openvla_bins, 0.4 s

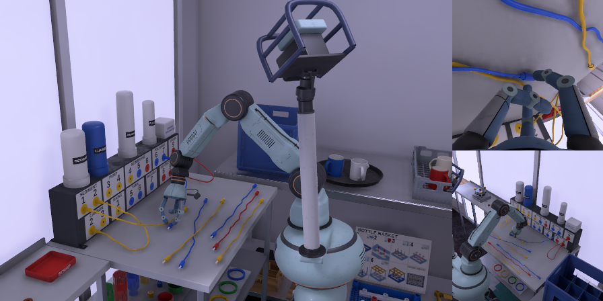R -219 282 1814, -15 98 -14, -23 -18 -96, 28, tips 0 28 102, 17 9 146, -17 9 147. Base. Camera 889, 2 -94 -33

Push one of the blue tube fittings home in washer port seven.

128 135 130 128 128 128 51 128 128 128 128 128 128 128 128 128 128 128 128
